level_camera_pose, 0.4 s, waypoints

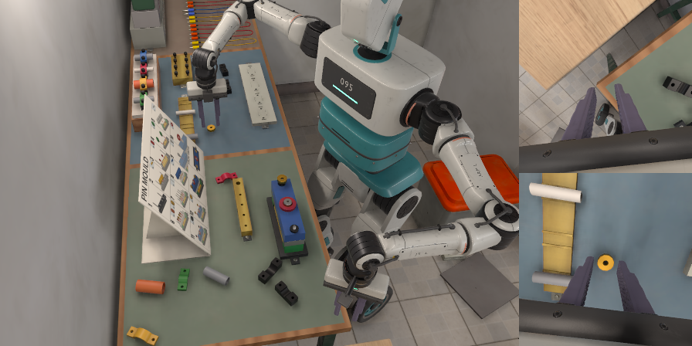R -173 1072 1257, 0 100 0, 99 0 16, 39. L 207 1022 512, 0 100 0, -94 0 35, 31. Base. Camera 1110, 0 73 69, 100 0 0
R457768564500600500599500516039 L552755378500600500406500535031 B500500500

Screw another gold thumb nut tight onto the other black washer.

R457774564500600500598500520039
